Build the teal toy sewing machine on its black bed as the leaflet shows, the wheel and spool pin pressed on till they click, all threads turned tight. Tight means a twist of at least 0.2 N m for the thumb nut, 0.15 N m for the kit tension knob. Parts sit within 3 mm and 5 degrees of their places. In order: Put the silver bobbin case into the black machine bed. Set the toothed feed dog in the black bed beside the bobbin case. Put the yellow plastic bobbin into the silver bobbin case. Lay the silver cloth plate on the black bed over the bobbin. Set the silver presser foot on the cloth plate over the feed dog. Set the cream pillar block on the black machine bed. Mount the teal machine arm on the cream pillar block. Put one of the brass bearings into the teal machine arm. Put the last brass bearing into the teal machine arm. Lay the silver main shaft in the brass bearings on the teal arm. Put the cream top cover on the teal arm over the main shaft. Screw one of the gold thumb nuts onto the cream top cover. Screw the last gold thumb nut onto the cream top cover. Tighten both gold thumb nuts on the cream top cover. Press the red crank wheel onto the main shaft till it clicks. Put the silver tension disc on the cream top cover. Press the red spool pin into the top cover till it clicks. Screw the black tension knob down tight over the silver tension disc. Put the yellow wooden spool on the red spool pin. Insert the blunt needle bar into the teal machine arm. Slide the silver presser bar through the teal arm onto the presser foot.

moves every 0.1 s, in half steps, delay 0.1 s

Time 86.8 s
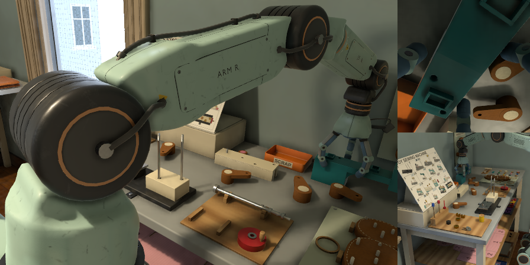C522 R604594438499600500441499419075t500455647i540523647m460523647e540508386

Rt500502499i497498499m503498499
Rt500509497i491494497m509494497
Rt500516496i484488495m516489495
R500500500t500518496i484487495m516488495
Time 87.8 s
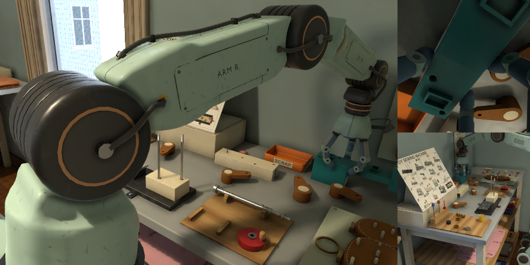C522 R604594438499600500441500419056t500457647i526519645m474519645e540508386

Ri496483496m504484496
hold
Ri497483497m502484497
R500496500
R500488500
R500480500i498483496m501484497
R500472500
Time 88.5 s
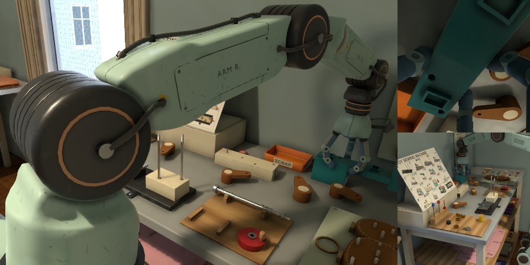C522 R604593438499600500441499419056t500456647i526518645m474518645e539507385

R500474500
R500480500
hold
hold
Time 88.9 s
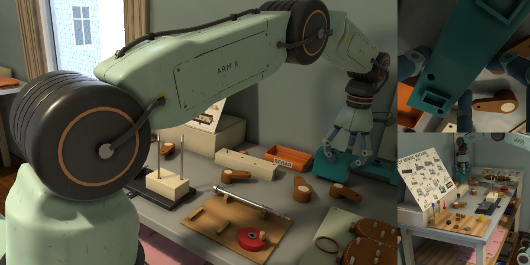C522 R604589438499600500441499419056t500455647i526518645m474517645e539506385

hold
R500478500502500499500
R500456500
R500434500
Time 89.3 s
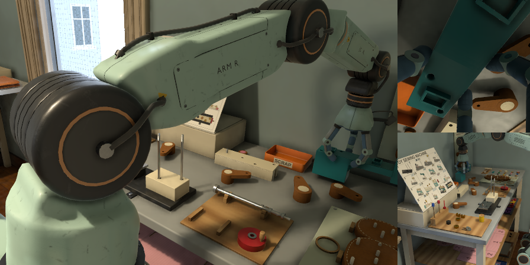C522 R605586438499600500441500419056t500455647i526517645m474517645e539503385

R499428498
R499436498
R500452500
R500476500
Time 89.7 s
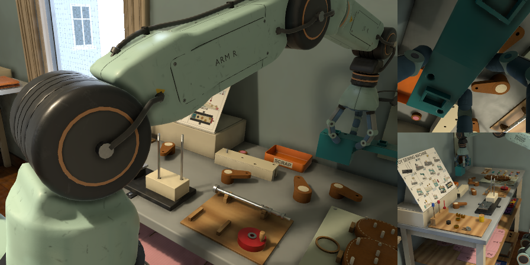C522 R604573438499600501441500419056t500455647i526517645m474517645e537499384

hold
hold
hold
B498503500
B495509500
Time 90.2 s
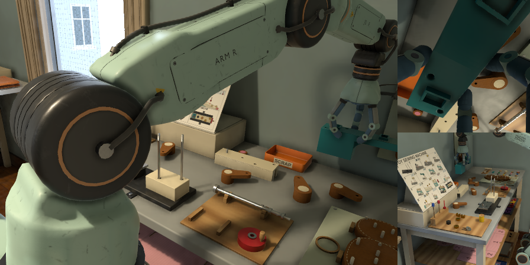C522 R604572438499600500441500419056t500455647i526517645m474517645e537499384

B491516500
B487522500
B484527500
B482531500
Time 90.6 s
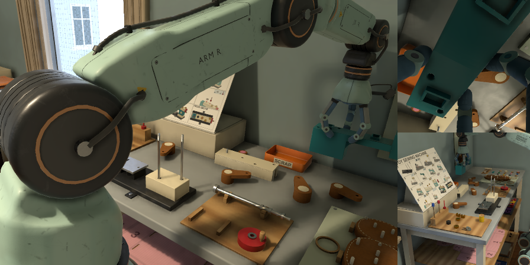C522 R596572439499600500441500419056t500455647i526517645m474517645e527499385

B481533500
B481534500
B481534500
B482532500
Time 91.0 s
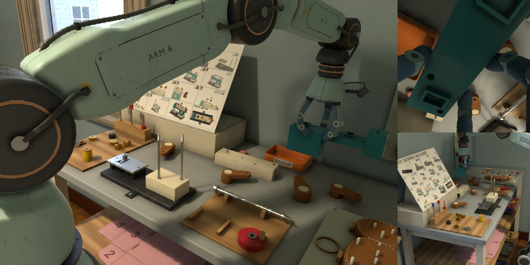C522 R579571441499600500441500419056t500455647i526517645m474517645e510499387

B483529500
B486524499
B489519499
B493512500
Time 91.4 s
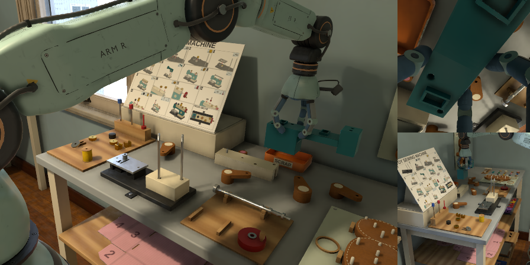C522 R565571442499600500441500419056t500455647i526517645m474517645e498499388

Rt500524493i499485497m501485497 B497506501
hold
hold
hold
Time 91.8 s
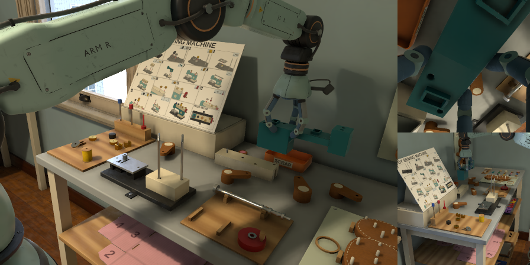C522 R563572443499600500441500419056t500455647i526517645m474517645e496499388

hold
R496476498500484500500
R493456498500464500500
R475442495500440500500
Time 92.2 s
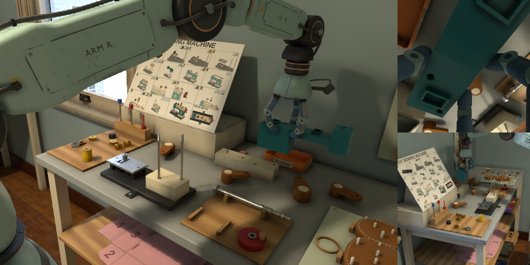C522 R563569443499600500448500414056t500455647i526517645m474517645e495497388

R455436490500422500500
R433440486500416500500
R415450483500416500500
R406462482500418500500
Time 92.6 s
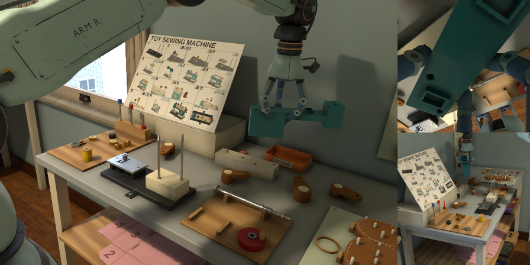C522 R551557440499600500503500400056t500455647i526517645m474517645e484477384

R405468480501418502500
R404470479501416502500
R402470480498414501500
R405470480498418501500
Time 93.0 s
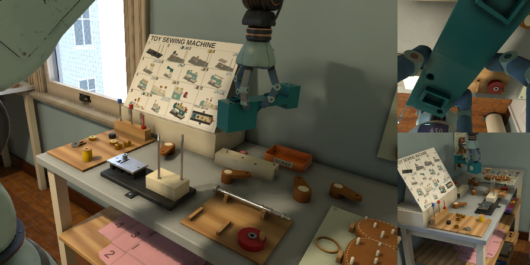C522 R530551436500600500561500421056t500455647i526517645m474517645e470460376

R404470482500416503500
R402468480500414503500
R404468479498416501500
R404468482498414501500
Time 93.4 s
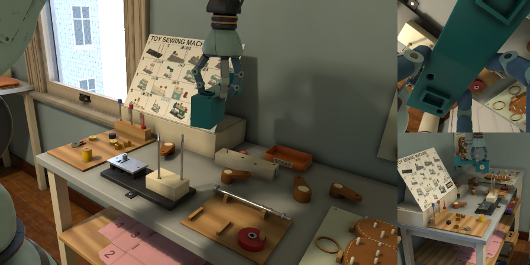C522 R509545431500600500596500473056t500455647i526517645m474517645e456449368

R404470482500416503500
R406476482500414503500
R415486483500412503500
R434512487500412503500
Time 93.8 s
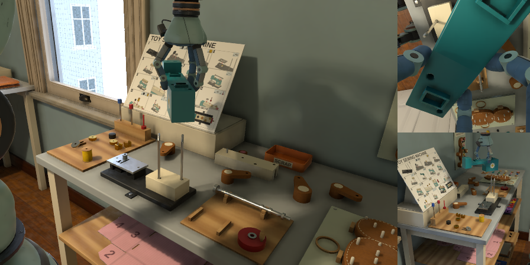C522 R489540427500600500593500537056t500455647i526517645m474517645e445443358

R455536490498418501500
R476544496498438501500
R492540499500462503500
R498522501501484502500
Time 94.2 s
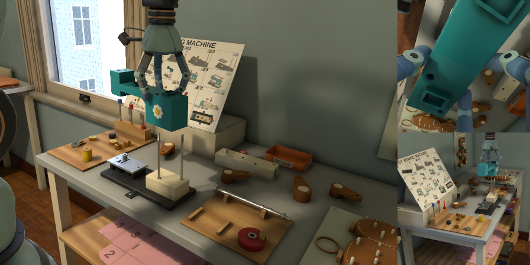C522 R480549425500600500560500580056t500455647i527517645m474516645e444443358

R500506500500496500500
hold
hold
R500500500
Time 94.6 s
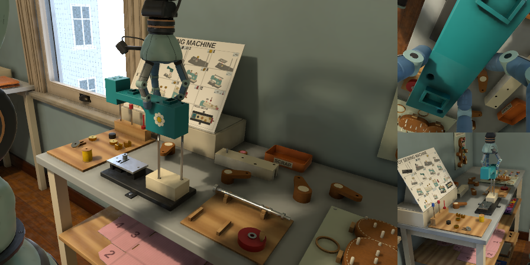C522 R480550425500600500558500582056t500455647i527517645m474517645e445443359

R502502499498500501500
R502506499
R502508499
hold
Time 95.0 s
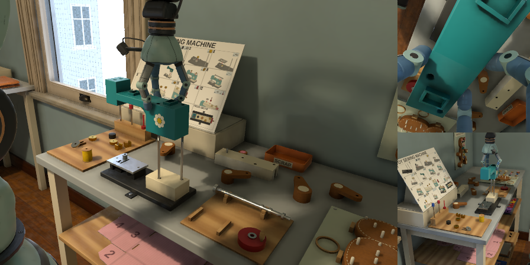C522 R480551425499600500558501582056t500455647i527517645m474517645e445444360

R500500500
hold
hold
R499504498
R500514500
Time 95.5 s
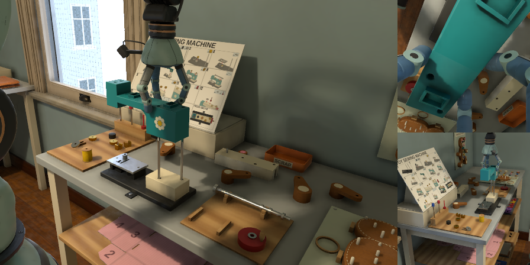C522 R481552425499600500558501582056t500455647i527517645m474517645e445444360

R500518500
R500516500
R499508498
hold
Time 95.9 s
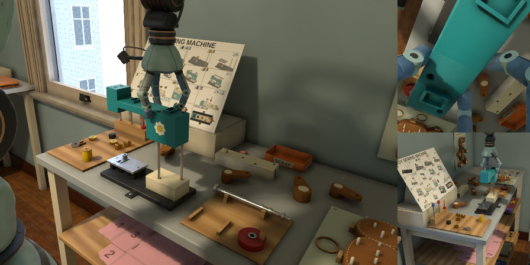C522 R481556425499600500558501581056t500455647i527517645m474517645e446445362

hold
hold
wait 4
R499516498
R499534498
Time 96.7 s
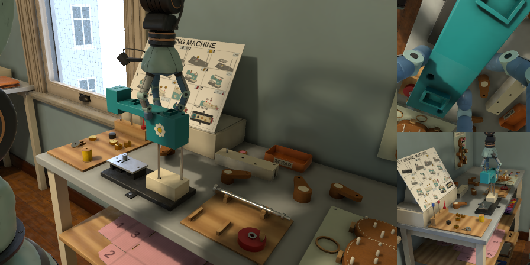C522 R480557425500600500558500582056t500455647i527517645m474517645e447445363

R499546498
R499550498
R499552498
R499554498
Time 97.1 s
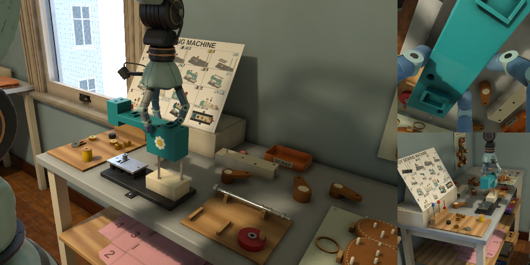C522 R480567425500600500558501582056t500455647i527517645m474517645e450448368

R499552498
R500550497
R500540497
R499528498
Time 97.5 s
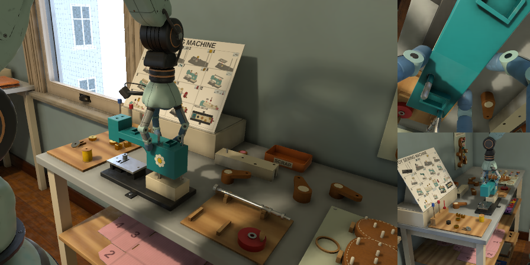C522 R481579425499600499558501581056t500455647i527517645m474517645e453452374

R499512498
R499502498
hold
hold
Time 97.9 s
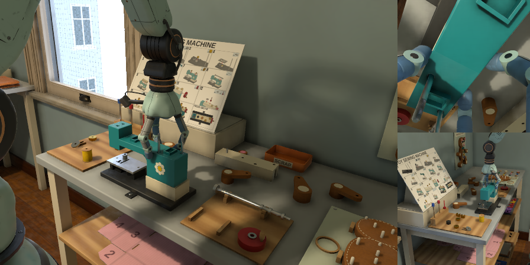C522 R480581425500600499558501581056t500455647i527517645m474517645e454452375

R500502500t500513498i498495499m502495499
R501502502t500501500i500500501m501500500
Rt500498500i502501500m498501500
Rt500496500i504501500m496501500
Rt500490500i515507500m484507501
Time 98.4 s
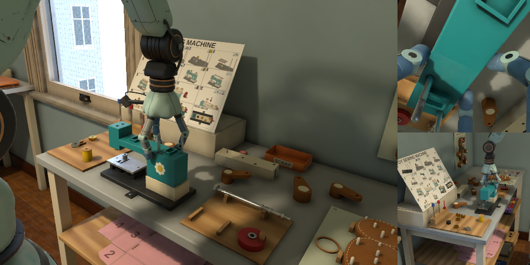C522 R481581425499600499558501581061t500452647i528519646m473519645e454453376

R500498500t500488500i518508501m480509501
R500490500t500495500i513506501m486506501
R500482500t500503499
R500478500t500506500
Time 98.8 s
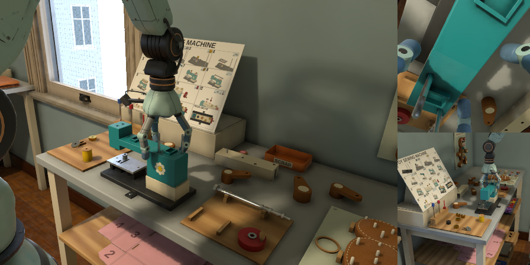C522 R481579425499600499558501581090t500444647i544526647m456526646e453452375

R500478500
R500486500
hold
hold
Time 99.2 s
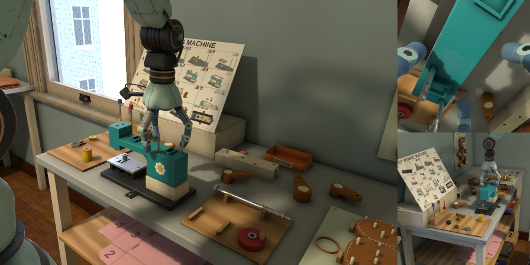C522 R481576425499600499558501581087t500448647i544526647m455526647e452451373

hold
hold
R500474500t500506500i495497500m505497500
R498448501502502499500t500512500i490494500m510494500
R493424511500520494500t500512500i490494500m510494500
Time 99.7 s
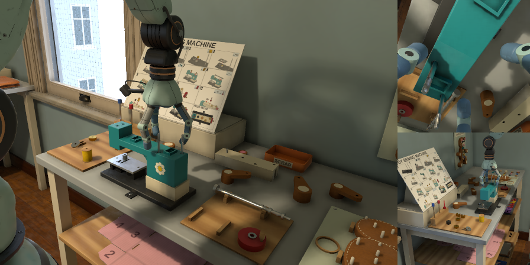C522 R481571426500600500559500581077t500454647i540524647m460524647e451449370

R484416524501538489500t500512500i490494500m510494500
R467440554504550486500t500513500i490494500m510494500
R453480578507552486500t500513500i489493500m510494500
R448510591508548491500t500513500i489493500m510494500
